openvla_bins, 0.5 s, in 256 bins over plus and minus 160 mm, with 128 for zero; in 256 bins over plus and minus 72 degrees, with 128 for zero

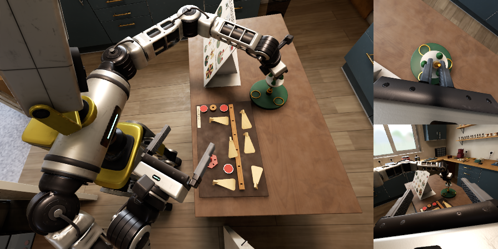R 0 34 411, 50 -77 38, 83 32 -45, 110. L 381 -214 764, 57 18 80, 38 81 -45, 15. Base. Camera 793, -14 -44 -89

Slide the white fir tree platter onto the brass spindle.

128 128 128 128 128 128 255 134 149 171 128 128 128 23 128 128 128
